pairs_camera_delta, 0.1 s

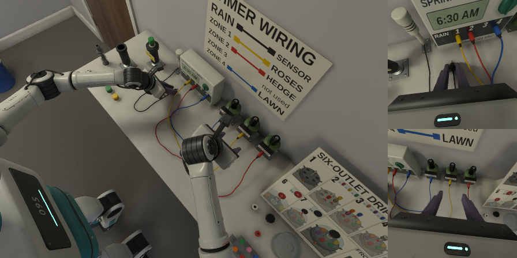R 117 46 733, 42 0 91, 66 69 -30, 61. L -98 -180 1023, 46 3 89, 59 74 -33, 21. Base. Camera 875, 2 -42 -91

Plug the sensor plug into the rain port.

R: position x=+0 y=+0 z=+0 rotation rx=+0.0 ry=+0.0 rz=+0.0 | L: position x=+1 y=+0 z=+1 rotation rx=+0.1 ry=+0.0 rz=+0.0 grip=-21 | base forward=+0 left=+0 turn_left=+0.0
